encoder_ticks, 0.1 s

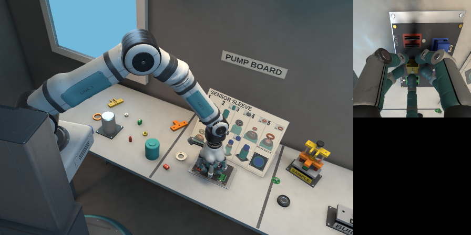R joints 65 52 92 -4 33 8, 301 -533 797, -1 -6 -100, 35 -94 5, 32, tips 0 -23 146, 22 -7 146, 14 20 146, -15 20 146, -22 -7 146. Torso joints 702. Base. Camera -483 -491 1754, 74 11 -67, 21 -98 6
2785,2644,3092,2006,2425,2136,32,0,-23,146,22,-7,146,14,20,146,-15,20,146,-22,-7,146,702,0,0,2048

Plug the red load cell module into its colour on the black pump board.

2786,2616,3101,2015,2451,2116,36,0,-26,147,25,-8,146,15,22,147,-15,21,147,-25,-8,147,703,0,0,2048
